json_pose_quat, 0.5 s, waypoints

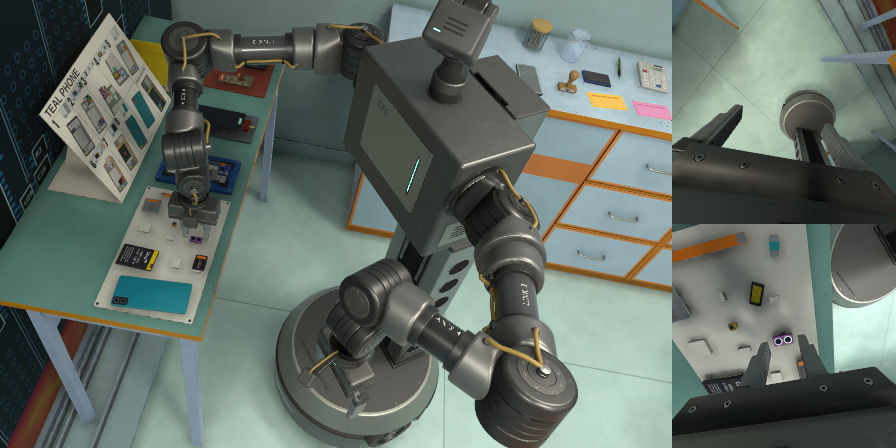R 481 -206 841, 0 0 -100, -83 55 0, 39. L 408 335 1039, 0 0 -100, 0 -100 0, 110. Base. Camera 738 651 2011, -39 -50 -77, -88 46 15
{"right": {"position": [0.481, -0.206, 0.841], "rotation": [0.001, 0.473, -0.881, -0.001], "gripper": 0.039}, "left": {"position": [0.408, 0.335, 1.039], "rotation": [0.001, 1.000, 0.001, -0.001], "gripper": 0.110}, "base": [0.000, 0.000, 0.000]}

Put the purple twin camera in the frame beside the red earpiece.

{"right": {"position": [0.482, -0.206, 0.827], "rotation": [0.002, 0.472, -0.881, 0.000]}}
